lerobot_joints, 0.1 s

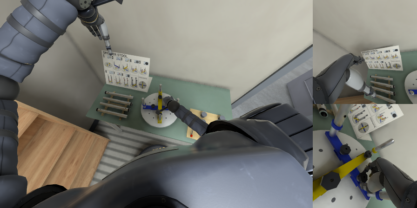R joints -7 21 -23 99 -11 -55 30, 439 -234 71, 0 -18 -98, 100 1 0, 14, tips 10 26 125, 18 65 126, 7 45 70, -10 42 62, -21 41 56. L joints 87 17 -67 91 52 -97 63, 603 24 539, 0 0 -100, -100 0 0, 96, tips 15 12 123, 21 -106 124, 4 -106 125, -13 -107 122, -28 -104 102. Torso joints 845. Base. Head -20 62. Camera 111 -23 819, 44 -16 -88, -34 -94 0
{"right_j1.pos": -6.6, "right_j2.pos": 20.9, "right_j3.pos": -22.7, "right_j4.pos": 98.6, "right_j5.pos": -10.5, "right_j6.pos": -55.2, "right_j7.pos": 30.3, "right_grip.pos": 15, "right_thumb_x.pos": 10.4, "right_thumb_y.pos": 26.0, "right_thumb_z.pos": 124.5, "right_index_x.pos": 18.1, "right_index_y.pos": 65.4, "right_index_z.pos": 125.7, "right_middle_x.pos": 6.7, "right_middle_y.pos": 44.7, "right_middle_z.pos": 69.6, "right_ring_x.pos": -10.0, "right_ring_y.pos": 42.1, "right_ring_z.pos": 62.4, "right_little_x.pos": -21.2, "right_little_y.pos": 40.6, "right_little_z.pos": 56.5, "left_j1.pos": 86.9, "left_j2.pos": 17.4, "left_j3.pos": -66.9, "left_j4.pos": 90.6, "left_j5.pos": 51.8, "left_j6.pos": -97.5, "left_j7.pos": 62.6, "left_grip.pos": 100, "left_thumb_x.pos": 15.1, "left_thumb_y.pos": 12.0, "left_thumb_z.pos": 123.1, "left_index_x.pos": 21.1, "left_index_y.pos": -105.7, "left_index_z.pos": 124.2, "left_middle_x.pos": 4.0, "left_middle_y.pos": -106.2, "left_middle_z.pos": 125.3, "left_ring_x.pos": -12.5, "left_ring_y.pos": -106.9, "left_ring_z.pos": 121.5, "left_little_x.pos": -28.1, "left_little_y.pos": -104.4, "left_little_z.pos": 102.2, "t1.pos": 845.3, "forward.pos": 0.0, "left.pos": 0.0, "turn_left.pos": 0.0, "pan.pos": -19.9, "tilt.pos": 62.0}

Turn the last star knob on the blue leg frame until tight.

{"right_j1.pos": -6.6, "right_j2.pos": 20.7, "right_j3.pos": -22.7, "right_j4.pos": 98.7, "right_j5.pos": -10.8, "right_j6.pos": -55.3, "right_j7.pos": 30.4, "right_grip.pos": 0, "right_thumb_x.pos": 14.4, "right_thumb_y.pos": 25.0, "right_thumb_z.pos": 124.5, "right_index_x.pos": 15.1, "right_index_y.pos": 66.4, "right_index_z.pos": 125.7, "right_middle_x.pos": 6.7, "right_middle_y.pos": 44.7, "right_middle_z.pos": 68.8, "right_ring_x.pos": -10.0, "right_ring_y.pos": 42.0, "right_ring_z.pos": 62.5, "right_little_x.pos": -20.8, "right_little_y.pos": 40.6, "right_little_z.pos": 56.5, "left_j1.pos": 86.9, "left_j2.pos": 17.6, "left_j3.pos": -66.8, "left_j4.pos": 90.6, "left_j5.pos": 51.8, "left_j6.pos": -97.4, "left_j7.pos": 62.6, "left_grip.pos": 100, "left_thumb_x.pos": 15.1, "left_thumb_y.pos": 12.0, "left_thumb_z.pos": 123.1, "left_index_x.pos": 21.1, "left_index_y.pos": -105.7, "left_index_z.pos": 124.2, "left_middle_x.pos": 4.0, "left_middle_y.pos": -106.2, "left_middle_z.pos": 125.3, "left_ring_x.pos": -12.5, "left_ring_y.pos": -106.9, "left_ring_z.pos": 121.5, "left_little_x.pos": -28.1, "left_little_y.pos": -104.4, "left_little_z.pos": 102.2, "t1.pos": 845.3, "forward.pos": 0.0, "left.pos": 0.0, "turn_left.pos": 0.0, "pan.pos": -19.8, "tilt.pos": 61.9}
